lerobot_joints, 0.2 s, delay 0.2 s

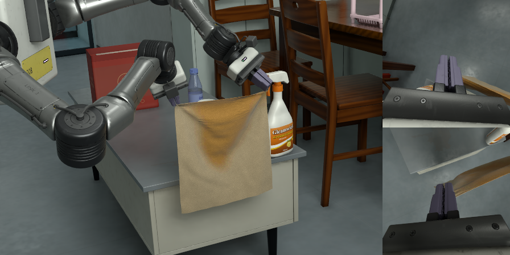R joints 61 35 -63 118 -102 72 -36, 459 -30 286, 9 60 -79, 92 26 30, 2. L joints 105 22 -127 87 45 -29 -136, 702 80 284, 73 -29 -62, -65 -59 -48, 2. Torso joints 61. Base. Camera 703 -1496 714, -13 94 -33, 99 11 -7
{"right_j1.pos": 61.4, "right_j2.pos": 34.9, "right_j3.pos": -62.7, "right_j4.pos": 117.7, "right_j5.pos": -102.3, "right_j6.pos": 71.5, "right_j7.pos": -36.5, "right_grip.pos": 2, "left_j1.pos": 105.0, "left_j2.pos": 22.1, "left_j3.pos": -127.0, "left_j4.pos": 87.1, "left_j5.pos": 44.7, "left_j6.pos": -29.3, "left_j7.pos": -135.9, "left_grip.pos": 2, "t1.pos": 60.8, "forward.pos": 0.0, "left.pos": 0.0, "turn_left.pos": 0.0}

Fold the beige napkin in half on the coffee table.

{"right_j1.pos": 60.3, "right_j2.pos": 33.5, "right_j3.pos": -63.9, "right_j4.pos": 118.1, "right_j5.pos": -104.8, "right_j6.pos": 70.9, "right_j7.pos": -34.9, "right_grip.pos": 5, "left_j1.pos": 103.8, "left_j2.pos": 24.3, "left_j3.pos": -126.6, "left_j4.pos": 88.8, "left_j5.pos": 41.6, "left_j6.pos": -29.7, "left_j7.pos": -134.9, "left_grip.pos": 5, "t1.pos": 60.8, "forward.pos": -0.1, "left.pos": 0.1, "turn_left.pos": 0.0}
